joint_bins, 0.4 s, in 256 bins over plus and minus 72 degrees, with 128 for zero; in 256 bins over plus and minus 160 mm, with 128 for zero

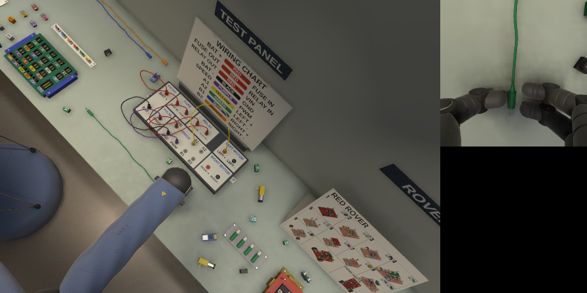R joints 87 66 -104 90 -72 -2 101, 717 -606 11, 0 0 -100, 98 22 0, 18, tips 0 -20 158, 15 20 160, -15 20 160. Torso joints 724. Base. Camera 619 -747 1277, 28 17 -94, 83 -53 15

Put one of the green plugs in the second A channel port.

127 128 128 128 129 128 128 11 128 131 128 128 123 128 128 123 128 128 128 128 128
